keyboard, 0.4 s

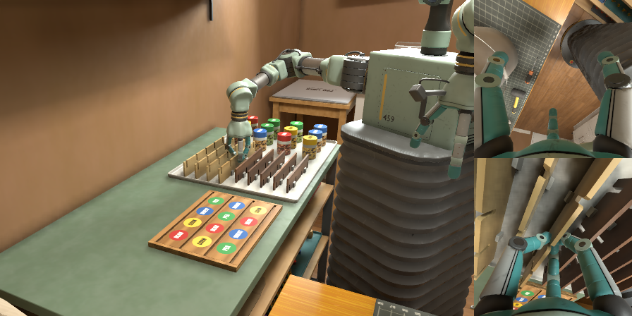R 7 550 1365, 0 100 0, 91 0 -42, 0, tips 0 -10 146, 4 4 145, -5 4 145. L 398 266 678, 0 100 0, -53 0 85, 142, tips 0 82 147, 71 -41 147, -71 -41 147. Base. Camera 594, 0 37 93, 100 0 0

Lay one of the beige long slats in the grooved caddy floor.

R> d1 r58 s17 z42
